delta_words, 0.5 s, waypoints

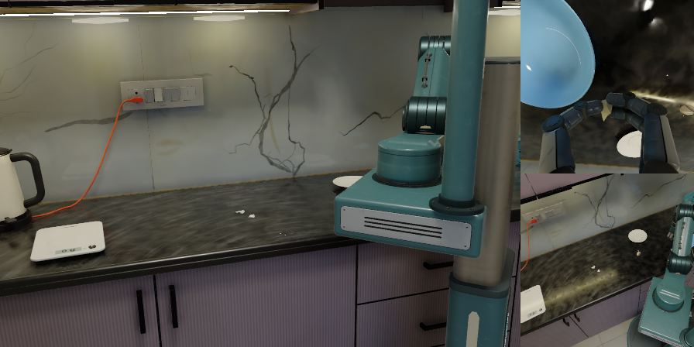R 516 392 1477, -3 100 -2, -86 -3 -51, 3, tips 0 -12 108, 10 6 109, -10 6 109. Camera 1349, -1 25 97, 100 3 0

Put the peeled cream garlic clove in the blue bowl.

R right 104 down 29 away 3 cw 3 close 3t500502499i500499499m500496498
